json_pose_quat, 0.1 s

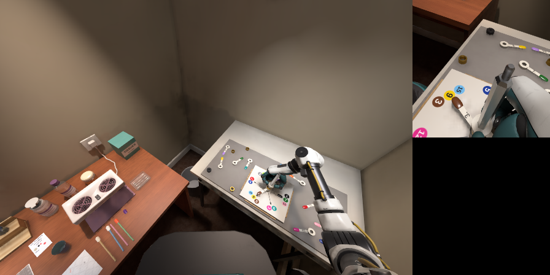R 378 -333 852, -40 16 -90, 56 82 -10, 13, tips 17 27 107, 18 65 108, 6 45 65, -10 42 57, -21 41 52. Base. Camera 76 -7 1516, 70 -1 -72, -2 -100 0
{"arm": {"position": [0.378, -0.333, 0.852], "rotation": [0.221, -0.297, -0.929, -0.016], "gripper": 0.013, "thumb": [0.017, 0.027, 0.107], "index": [0.018, 0.065, 0.108], "middle": [0.006, 0.045, 0.065], "ring": [-0.010, 0.042, 0.057], "little": [-0.021, 0.041, 0.052]}, "base": [0.000, 0.000, 0.000]}

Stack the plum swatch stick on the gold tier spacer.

{"arm": {"position": [0.378, -0.333, 0.838], "rotation": [0.218, -0.297, -0.929, -0.015], "gripper": 0.009, "thumb": [0.017, 0.029, 0.106], "index": [0.018, 0.063, 0.107], "ring": [-0.010, 0.043, 0.057]}}
